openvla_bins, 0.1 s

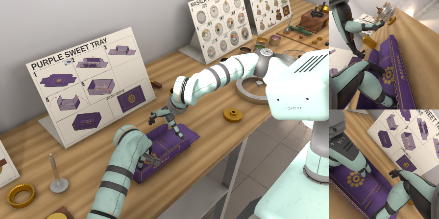R 6 75 1013, 11 86 50, -70 -29 65, 81, tips 13 -31 89, 18 110 90, 3 111 91. L -66 164 990, -9 76 64, -28 60 -75, 70, tips 13 2 104, 18 -81 105, 3 -80 105. Base. Camera 784, 4 -77 -64

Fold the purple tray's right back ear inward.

128 128 128 128 128 128 255 128 128 128 128 128 128 128 128 128 128 131 130 128 128 128 221 128 128 128 128 128 128 128 128 128 128 128 128
